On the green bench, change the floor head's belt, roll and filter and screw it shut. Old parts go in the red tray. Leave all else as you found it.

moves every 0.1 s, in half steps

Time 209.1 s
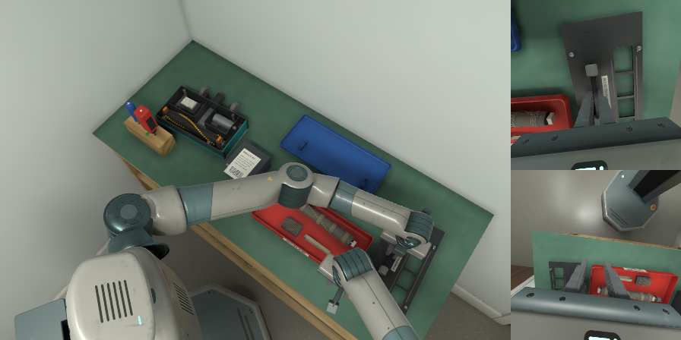C563 R538780297500600500423500563040e558688219 L588820331500600500583500445012e508744360

L497486500
L497472500
L497456500
L496448499
L496448499
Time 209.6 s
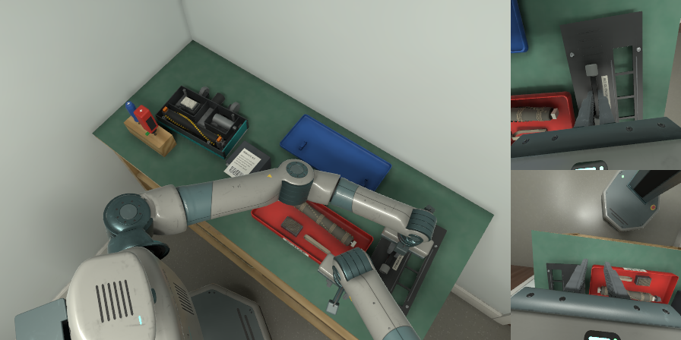C563 R538780297500600500423500563040e558688219 L588814331500600500583500445012e508742361

L497456500
hold
hold
hold
hold
L496474499e501486501
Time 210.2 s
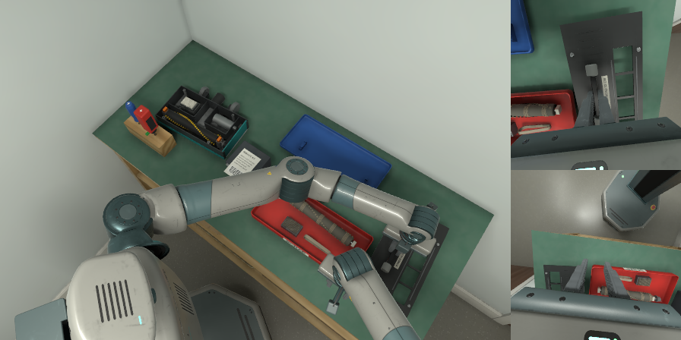C563 R538780297500600500423500563040e558688219 L588810331500600500583500445012e509740362

L493450501499498499500e501474513
L483418514499488499500e497460534
L467400532500472500500
L446406553500454500500
L426422573500438500500
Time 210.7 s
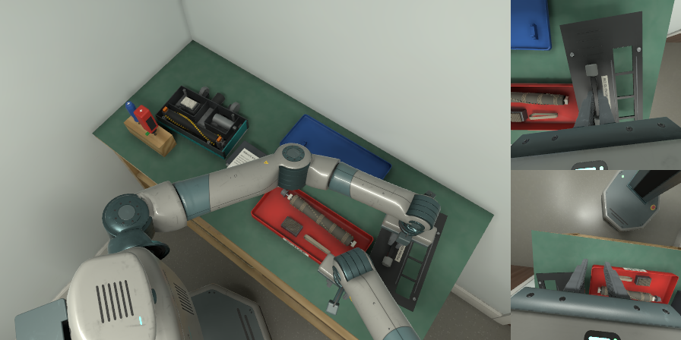C563 R538780297500600500423500563040e558688219 L584796334501600500589500455012e506733371

L411448587500428500500
L404466594499420501500
L401482594499418501500
L401490594499416501500
L400496595499416501500e414518592
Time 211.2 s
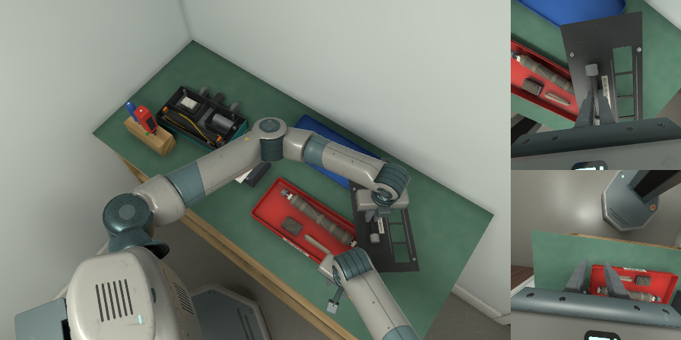C563 R538780297500600500423500563040e558688218 L566789352501600500600499507012e492736393

L400498595499416501500
L401498596499416501500
L401500596499418501500e404492582
L403498595500418503500e403482578
L401498594500418503500
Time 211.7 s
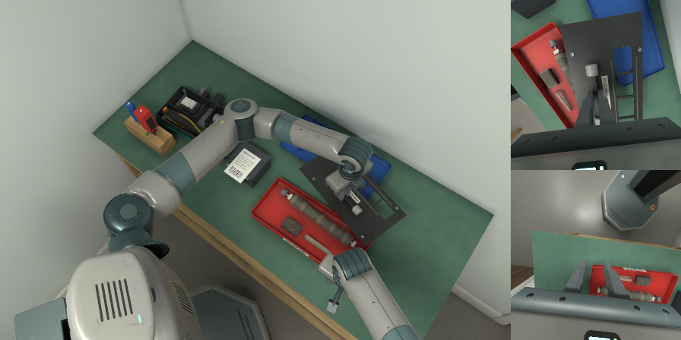C563 R538780298500600500423500563040e558688218 L547789372501600500579499561012e472736411

L403498592499416501500
L403498592499416501500
L403498595500416500500
L403496595501418501500
L403496592501418501500
